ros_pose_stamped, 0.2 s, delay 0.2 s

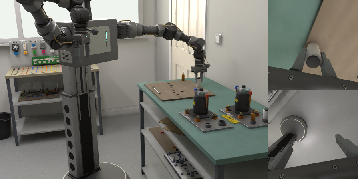R 389 -301 392, 0 0 -100, 50 -87 0, 110. L 401 743 57, -1 0 -100, -37 -93 1, 34. Base. Camera 1664 -1225 666, -68 68 -28, 72 70 -3
right_pose: {position: {x: 0.3888, y: -0.3008, z: 0.3923}, orientation: {x: 0.966, y: 0.257, z: 0.001, w: 0.001}}
right_gripper: {position: 0.1100}
left_pose: {position: {x: 0.4011, y: 0.7425, z: 0.0573}, orientation: {x: 0.982, y: -0.190, z: -0.003, w: 0.002}}
left_gripper: {position: 0.0343}
base: {forward: 0.0000, left: 0.0000, turn_left: 0.000}

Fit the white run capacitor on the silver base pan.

right_pose: {position: {x: 0.3890, y: -0.3010, z: 0.3922}, orientation: {x: 0.966, y: 0.257, z: 0.001, w: 0.001}}
left_pose: {position: {x: 0.4081, y: 0.7312, z: 0.0934}, orientation: {x: 0.979, y: -0.203, z: -0.004, w: 0.003}}
left_gripper: {position: 0.0289}
